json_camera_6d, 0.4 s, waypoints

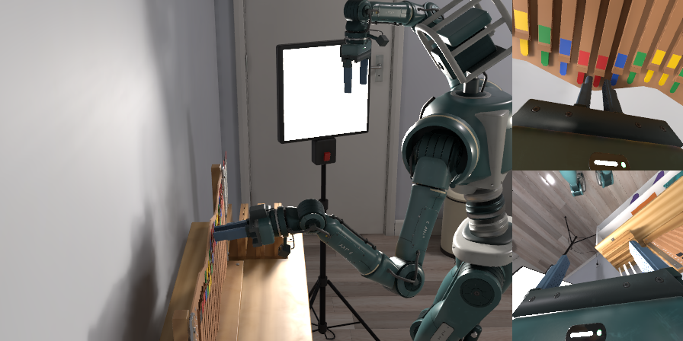R 287 -248 1862, 3 94 35, -49 32 -81, 110. L -81 141 1453, -98 19 9, -1 35 -94, 19. Base. Camera 849, -3 -94 -35
{"right": {"position": [0.287, -0.248, 1.862], "rotation": [0.872, 0.146, -0.468, -0.489, 0.315, -0.813], "gripper": 0.110}, "left": {"position": [-0.081, 0.141, 1.453], "rotation": [0.206, 0.917, 0.341, -0.015, 0.351, -0.936], "gripper": 0.019}, "base": [0.000, 0.000, 0.000]}

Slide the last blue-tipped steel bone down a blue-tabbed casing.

{"right": {"position": [0.288, -0.249, 1.862], "rotation": [0.872, 0.147, -0.468, -0.489, 0.315, -0.813], "gripper": 0.110}, "left": {"position": [-0.046, 0.101, 1.462], "rotation": [0.206, 0.917, 0.341, -0.016, 0.351, -0.936], "gripper": 0.026}, "base": [0.000, 0.000, 0.000]}
